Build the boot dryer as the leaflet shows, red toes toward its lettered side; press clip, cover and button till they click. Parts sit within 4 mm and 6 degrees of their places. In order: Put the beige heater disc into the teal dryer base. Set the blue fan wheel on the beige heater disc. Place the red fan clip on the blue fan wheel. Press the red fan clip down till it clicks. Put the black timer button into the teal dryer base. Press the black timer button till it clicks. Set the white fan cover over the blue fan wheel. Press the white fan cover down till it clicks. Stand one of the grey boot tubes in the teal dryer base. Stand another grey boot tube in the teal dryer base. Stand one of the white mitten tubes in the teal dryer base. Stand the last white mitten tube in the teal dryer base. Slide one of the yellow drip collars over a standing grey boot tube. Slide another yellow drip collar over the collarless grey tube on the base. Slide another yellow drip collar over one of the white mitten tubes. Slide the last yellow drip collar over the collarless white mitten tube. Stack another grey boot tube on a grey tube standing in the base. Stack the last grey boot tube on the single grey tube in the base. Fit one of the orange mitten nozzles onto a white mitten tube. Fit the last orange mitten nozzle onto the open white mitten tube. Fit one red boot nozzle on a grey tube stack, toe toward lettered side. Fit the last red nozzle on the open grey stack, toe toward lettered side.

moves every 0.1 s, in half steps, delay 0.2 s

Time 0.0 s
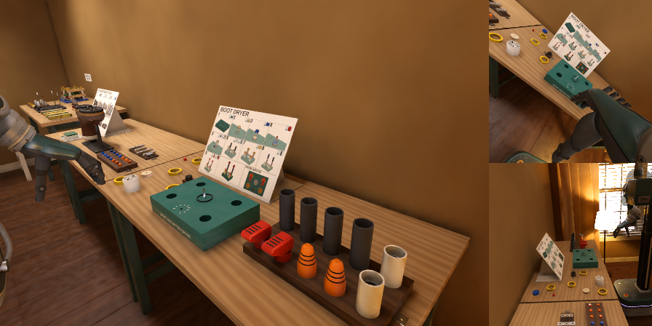C522 R399567396500600499571500571096t515488623i521606624m504606625r487607622l472604602e416554312

hold
Re517502509
Re540504525
R500500500e555502535
Re560498540
Re558494541
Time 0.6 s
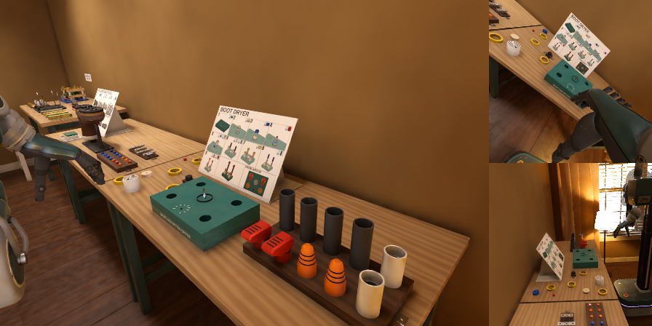C522 R399567396500600500571500571096t515488623i521606624m504606625r487607622l472604602e420554314

Re544494532
hold
hold
hold
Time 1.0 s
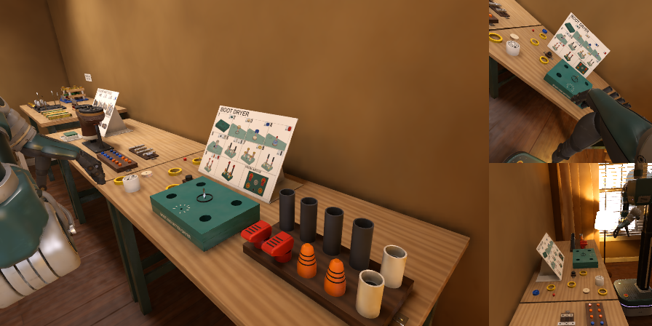C522 R399567396500600500571500571096t515488623i521606624m504606625r487607622l472604602e431553322

B501503500
B502508500
B504515500
B506521500
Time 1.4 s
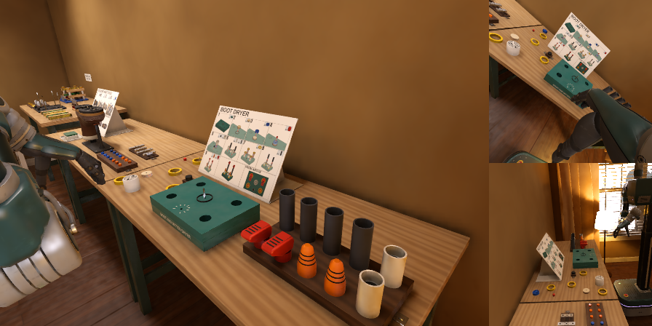C522 R399567396500600500571500571096t515488623i521606624m504606625r487607622l472604602e432553323

B508528500
B510533499
B511539499
B512543500
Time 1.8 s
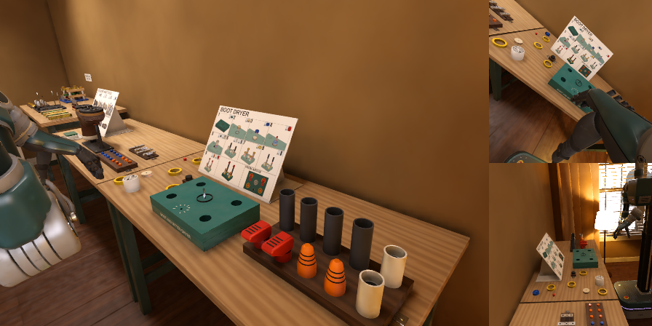C522 R392567407500600500571500571096t515488623i521606624m504606625r487607622l472604602e425553334

B514548500
B515551500
B516555499
B516558499
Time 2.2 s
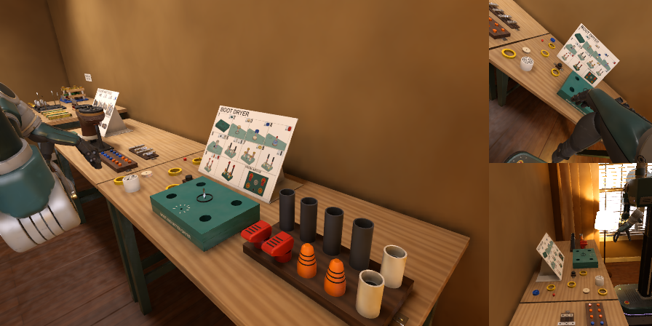C522 R384567423500600500571500570096t515488623i521606624m504606625r487607622l472604602e418553347

B517561499
B518562500
B518563500
B518563499
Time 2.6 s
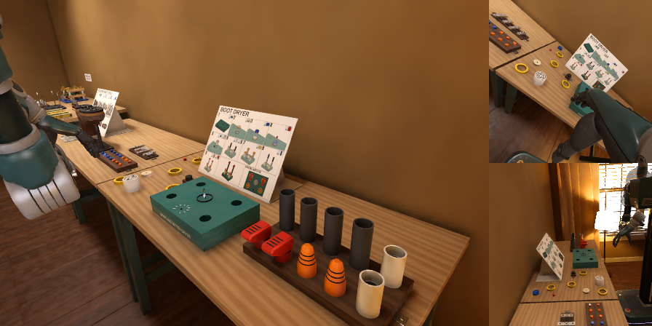C522 R371567447500600499571500570096t515488623i521606624m504606625r487607622l472604602e405553370

B518563499
B518562499
B517561500
B517559499
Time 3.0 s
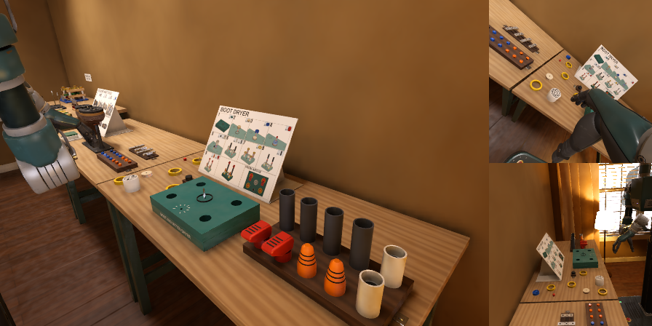C522 R356567475500600499571500570096t515488623i521606624m504606625r487607622l472604602e388553401

B516556499
B515552499
B514549500
B513544500
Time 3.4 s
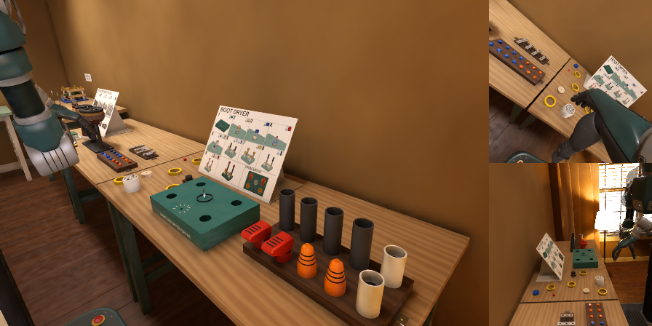C522 R344567498500600499571500570096t515488623i521606624m504606625r487607622l472604602e376553423

B511539500
B510534500
B508529500
B507523500
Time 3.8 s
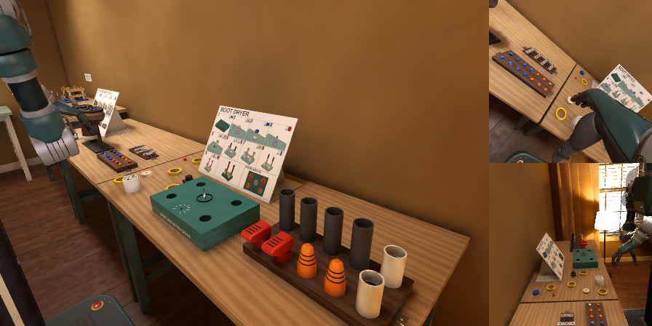C522 R335567514500600499571500570096t515488623i521606624m504606625r487607622l472604602e367553440

B505516499
B503510499
hold
hold
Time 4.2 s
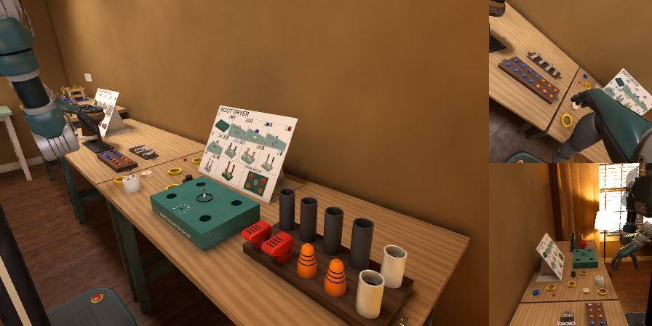C522 R331567521500600499572500570096t515488623i521606624m504606625r487607622l472604602e364553446

hold
hold
hold
hold
